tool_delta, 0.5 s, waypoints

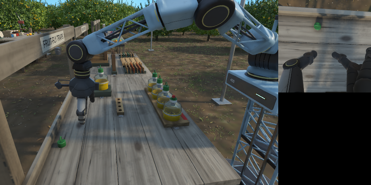R -237 392 674, -8 100 1, -16 -2 99, 47, tips 0 -37 176, 30 125 157, 0 34 178, -30 123 159. Base. Camera 518, 1 39 92, 100 -1 0

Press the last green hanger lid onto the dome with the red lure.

R594466550501502521501t500500500i500500500m500500500r500503498 B500500500
